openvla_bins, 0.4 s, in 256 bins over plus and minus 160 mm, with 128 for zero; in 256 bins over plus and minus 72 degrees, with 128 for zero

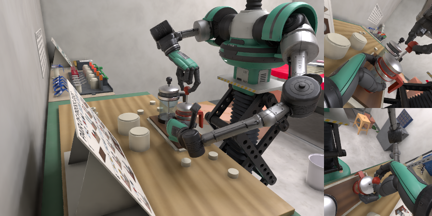R 91 -72 856, -2 93 37, 86 21 -47, 17, tips 15 31 123, 24 64 125, 6 63 124, -10 40 63, -21 39 57. L 87 55 897, 44 -8 89, 89 18 -42, 62, tips 15 -9 125, 23 -86 126, 6 -86 125, -10 -43 56, -22 -42 51. Base. Camera 466, 1 -93 -36

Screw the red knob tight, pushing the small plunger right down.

128 128 128 127 203 157 5 127 121 133 128 132 130 128 131 130 128 128 125 128 128 126 128 128 128 128 128 128 126 128 128 128 128 128 128 128 128 128 128 128 128 128 128 128 128 128 128
